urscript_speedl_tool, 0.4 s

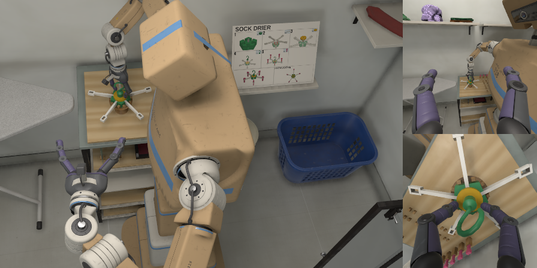R -208 1435 1195, 0 100 0, -78 0 63, 42, tips 0 -30 146, 0 29 146. L -182 896 577, -7 7 100, 100 -6 7, 126, tips 0 75 146, 0 -74 147. Base. Camera 1567, 8 82 57, 100 -9 0

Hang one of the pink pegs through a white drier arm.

speedl(in_tool([-0.041, -0.002, -0.095, 0.00, 0.02, -0.09]), a=5) # right
rq_move(170) # right
set_thumb([0.000, 0.003, -0.001]) # right
set_index([0.000, 0.000, 0.000]) # right
speedl(in_tool([0.000, 0.000, 0.000, 0.00, 0.00, 0.00]), a=5) # left
rq_move(0) # left
set_thumb([0.000, 0.000, 0.000]) # left
set_index([0.000, 0.000, 0.000]) # left
set_base([0.000, 0.000, 0.000])
